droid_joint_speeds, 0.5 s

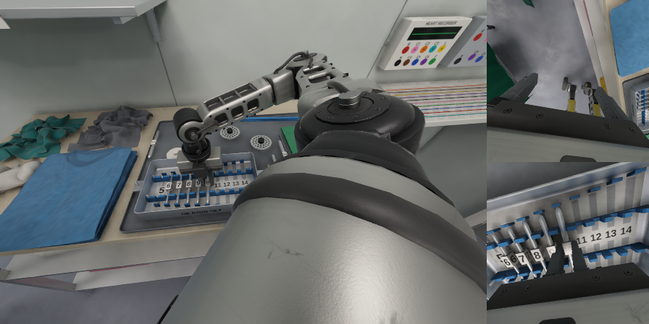R joints 68 71 -88 124 -106 80 108, 330 -282 33, -3 -2 -100, -81 -59 3, 15. L joints 105 46 -90 85 -80 101 -140, 492 254 256, 0 0 -100, 0 -100 0, 110. Torso joints 415. Base. Head -60 48. Camera 80 -68 466, 33 -58 -74, -87 -50 0

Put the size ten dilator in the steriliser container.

[0.05, 0.02, 0.04, 0.04, 0.06, 0.06, 0.00, 0.83, 0.00, 0.00, 0.00, 0.00, 0.00, 0.00, 0.00, 0.00, 0.000, 0.000, 0.000, 0.000, 0.00, 0.00]
